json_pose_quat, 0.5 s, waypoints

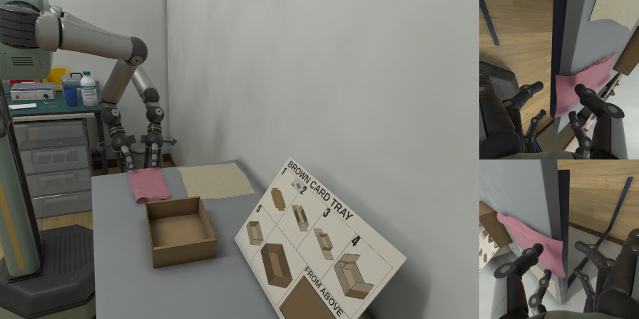R 351 -211 4, 19 -67 -72, 0 73 -68, 51, tips 0 -35 145, 23 103 129, 0 33 147, -23 102 129. L 439 -211 1, -20 -67 -71, -1 -73 69, 51, tips 0 35 145, 23 -103 129, 0 -33 147, -23 -101 131. Base. Camera 228 -1437 670, 39 80 -45, 91 -40 8
{"right": {"position": [0.351, -0.211, 0.004], "rotation": [0.088, -0.034, 0.926, -0.364], "gripper": 0.051, "thumb": [0.000, -0.035, 0.145], "index": [0.023, 0.103, 0.129], "middle": [0.000, 0.033, 0.147], "ring": [-0.023, 0.102, 0.129]}, "left": {"position": [0.439, -0.211, 0.001], "rotation": [0.367, 0.925, -0.041, -0.092], "gripper": 0.051, "thumb": [0.000, 0.035, 0.145], "index": [0.023, -0.103, 0.129], "middle": [0.000, -0.033, 0.147], "ring": [-0.023, -0.101, 0.131]}, "base": [0.000, 0.000, 0.000]}

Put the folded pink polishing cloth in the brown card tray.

{"right": {"position": [0.351, -0.237, 0.006], "gripper": 0.045, "thumb": [0.000, -0.032, 0.144], "index": [0.023, 0.102, 0.130], "middle": [0.000, 0.028, 0.146], "ring": [-0.023, 0.102, 0.130]}, "left": {"position": [0.439, -0.237, 0.004], "rotation": [0.367, 0.925, -0.040, -0.091], "gripper": 0.045, "thumb": [0.000, 0.032, 0.144], "index": [0.023, -0.102, 0.130], "middle": [0.000, -0.029, 0.146], "ring": [-0.023, -0.102, 0.130]}}
